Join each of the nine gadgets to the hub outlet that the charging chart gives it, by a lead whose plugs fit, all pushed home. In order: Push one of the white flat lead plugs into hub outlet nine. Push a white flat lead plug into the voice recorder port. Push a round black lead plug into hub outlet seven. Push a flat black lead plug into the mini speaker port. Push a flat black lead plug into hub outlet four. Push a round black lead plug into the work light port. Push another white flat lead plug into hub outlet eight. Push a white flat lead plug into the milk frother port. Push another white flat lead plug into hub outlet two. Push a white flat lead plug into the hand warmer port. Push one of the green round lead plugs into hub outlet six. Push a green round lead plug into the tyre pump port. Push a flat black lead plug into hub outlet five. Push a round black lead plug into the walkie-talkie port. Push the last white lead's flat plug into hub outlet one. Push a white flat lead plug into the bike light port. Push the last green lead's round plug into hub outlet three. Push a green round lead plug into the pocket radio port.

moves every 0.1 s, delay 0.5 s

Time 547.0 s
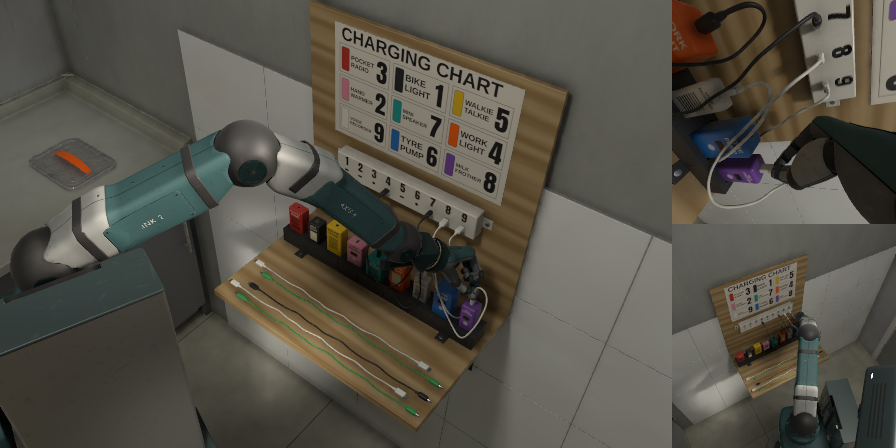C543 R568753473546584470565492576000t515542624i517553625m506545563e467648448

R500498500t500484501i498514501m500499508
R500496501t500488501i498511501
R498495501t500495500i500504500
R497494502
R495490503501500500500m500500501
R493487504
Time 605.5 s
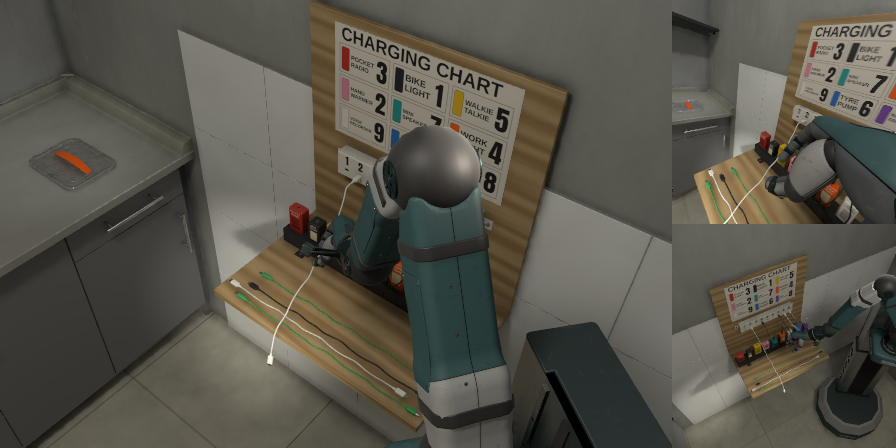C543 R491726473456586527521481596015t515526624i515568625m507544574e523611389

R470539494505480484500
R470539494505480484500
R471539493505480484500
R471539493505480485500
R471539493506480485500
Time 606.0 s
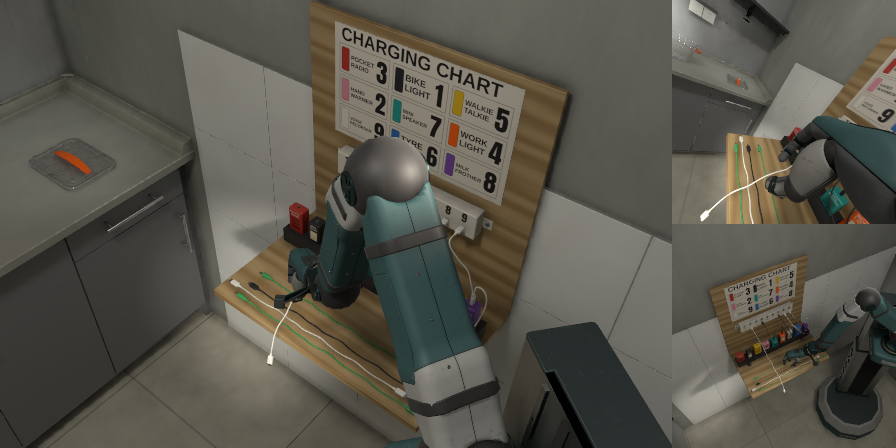C543 R477747470477595520479475594015t515526624i515568625m507544574e512624402

R472537493506480486500
R477530493505484489500
R484522494504488492500
R491512497
R496504499501498499500
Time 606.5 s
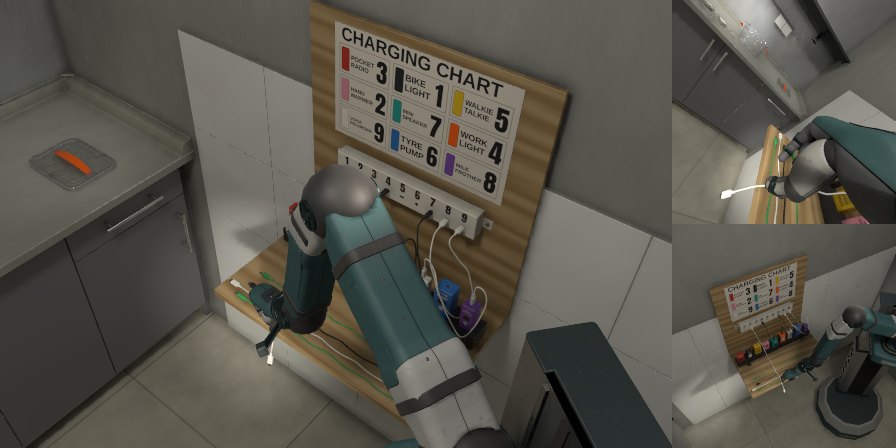C543 R463769467499597525439480577015t515526624i515568625m507544574e499640409

hold
R500499499
R500500499
R502506499500500499500
R503513499501499498500
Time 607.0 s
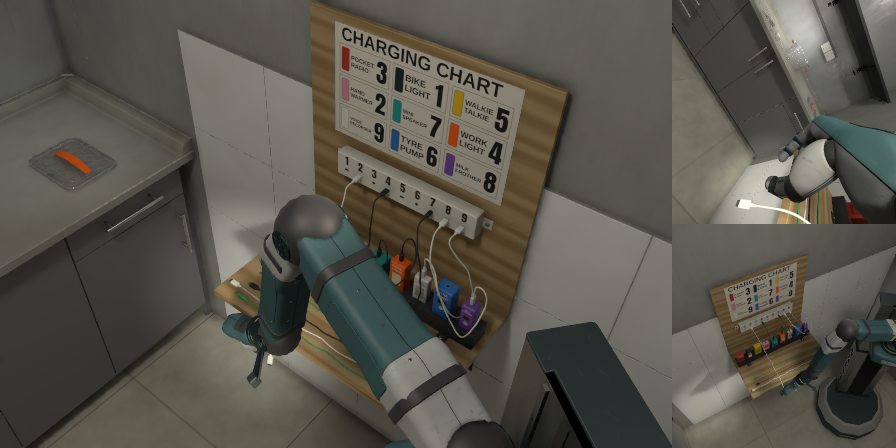C543 R454783465509594533418488557015t515526624i515568625m507544574e491652411

R505521499501498497500
R507527498502497497500
R509529498502497496500
R509528499502497496500
R509522504502498497500
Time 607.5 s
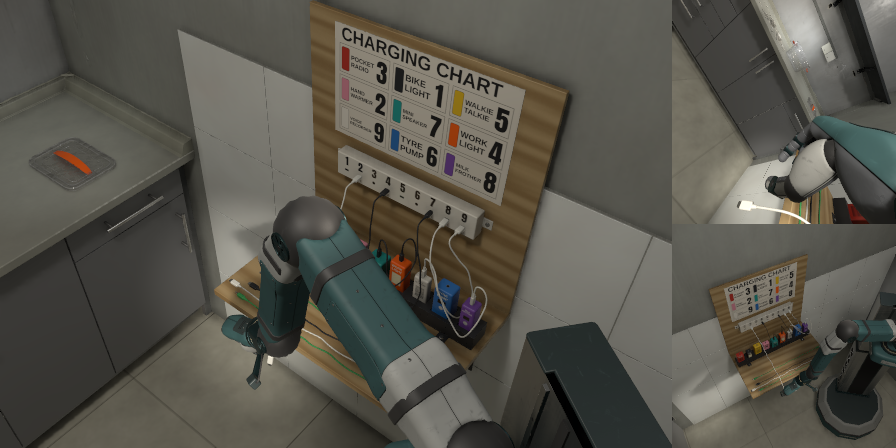C543 R454784465509594534418488556015t515526624i515568625m507544574e491653411

R509515509502500498500
R508508512501500498500
R508505512501501498500
R508503508
R509502502
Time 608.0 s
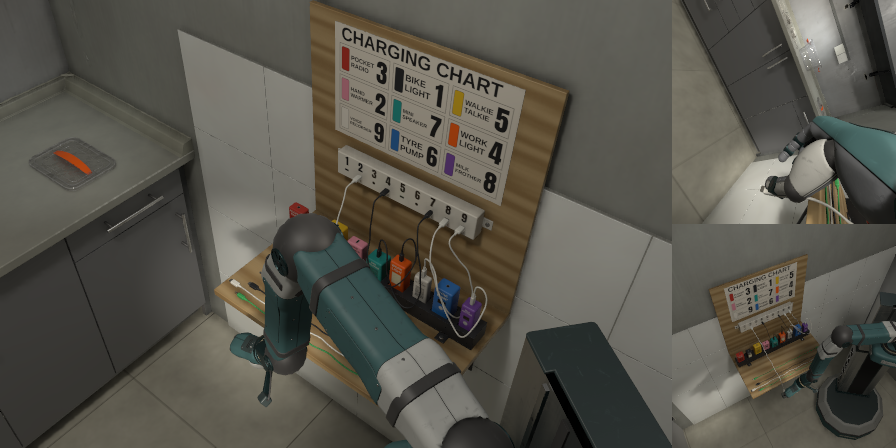C543 R458797465513592537415492552015t515526624i515568625m507544574e490665414

R507501499501500499500
R505500499
hold
R501500500
hold
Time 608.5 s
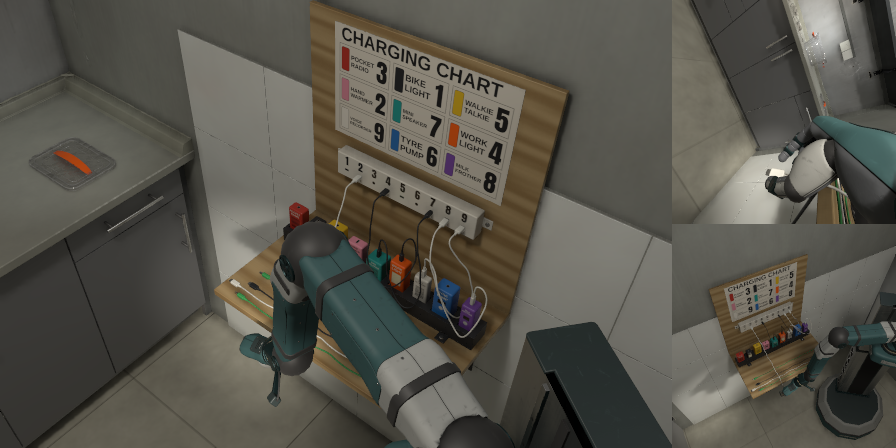C543 R462802470517591539415493552015t515526624i515568625m507544574e492670417

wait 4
R499498502497503501500
R498497504494505502500
R497496505494506503500
R497496505494505502500
R498497504496503501500
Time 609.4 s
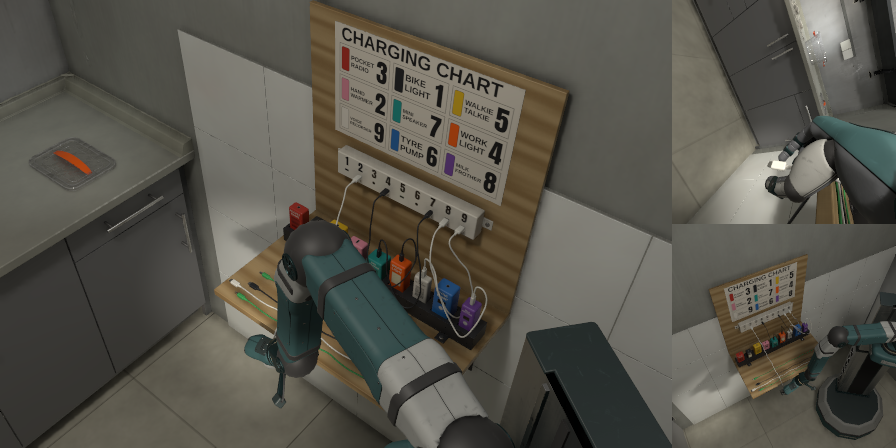C543 R464802469517590540415494552015t515526624i515568625m507544574e493670417

hold
hold
Rt500504500i500496500
hold
Rt500504500i500495500
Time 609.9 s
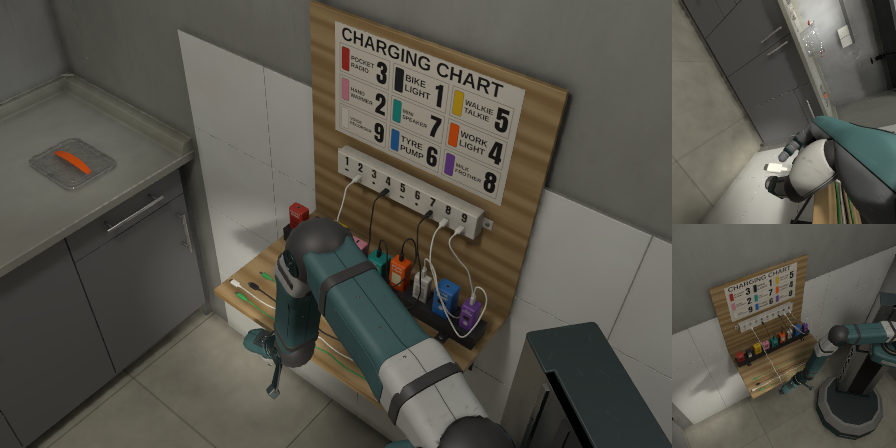C543 R463801471517594531419496559015t515526624i515568625m507544574e494668417

Rt500504500i501495500
Ri501495500
Rt499504500i500495500
Rt499504500i500495500
Rt500502500i500497500
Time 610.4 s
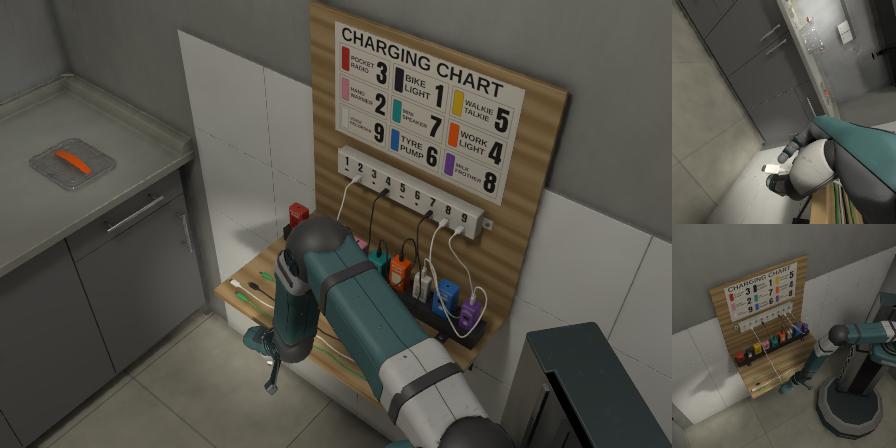C543 R463801471517594529420496559010t516529624i515564625m507544574e494668417

Rt501503499i501496499
Rt501507498i501493497m500500497
Rt501510497i502490496
Rm500500497
Rt501511497i502490497m500500497
